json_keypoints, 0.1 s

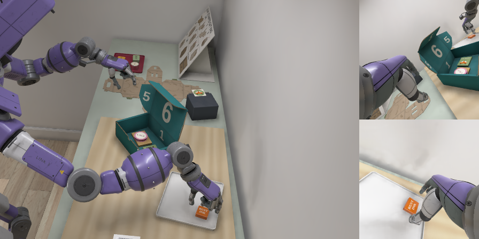R 651 -433 68, 0 0 -100, 74 -67 0, 47, tips 15 4 124, 15 89 125, 6 43 74, -10 40 66. L 575 184 180, 35 -23 -91, -76 50 -42, 37, tips 15 -11 124, 15 -83 125, 6 -43 74, -10 -40 66. Base. Camera 129 -1167 1038, 38 72 -58, 91 -40 10
{"right": {"points": [652.0, -433.0, 187.6, 626.5, -410.5, 67.7, 676.4, -455.9, 67.6], "thumb": [15.0, 3.9, 124.3], "index": [14.6, 89.2, 125.1], "middle": [6.2, 43.3, 73.9], "ring": [-9.7, 39.8, 66.0]}, "left": {"points": [533.0, 211.6, 288.3, 553.7, 198.2, 167.4, 597.1, 169.7, 191.6], "thumb": [15.1, -11.0, 124.5], "index": [14.5, -82.9, 125.0], "middle": [5.8, -43.5, 74.2], "ring": [-10.1, -40.3, 66.0]}, "base": [0.0, 0.0, 0.000]}

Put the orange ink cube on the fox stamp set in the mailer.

{"right": {"points": [651.2, -430.8, 176.6, 628.1, -410.6, 56.7, 673.2, -451.6, 56.6], "thumb": [15.0, 9.9, 124.3], "index": [14.6, 82.2, 125.1], "middle": [6.3, 43.6, 73.1], "ring": [-9.7, 39.8, 66.1]}, "left": {"points": [533.1, 211.6, 288.2, 553.7, 198.2, 167.4, 597.1, 169.7, 191.5], "thumb": [15.0, -11.7, 124.1], "index": [14.5, -83.1, 125.0], "middle": [5.8, -43.5, 74.3], "ring": [-10.2, -39.7, 66.3]}, "base": [-0.1, 0.0, 0.000]}
